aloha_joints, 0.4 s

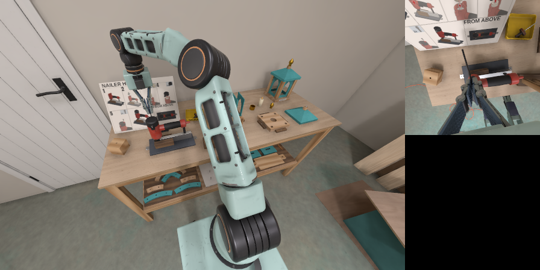R joints 2 43 43 60 -28 86 -152, 593 199 229, 0 0 -100, 10 -99 0, 3. Torso joints 281. Base. Camera -4 111 618, 66 -20 -72, -30 -96 0
[0.035, 0.751, 0.749, 1.046, -0.481, 1.505, -2.649, 0.02, 0.281, 0.000, 0.000, 0.000]

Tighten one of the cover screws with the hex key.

[0.033, 0.751, 0.747, 1.054, -0.484, 1.497, -2.644, 0.00, 0.281, 0.000, 0.000, 0.000]
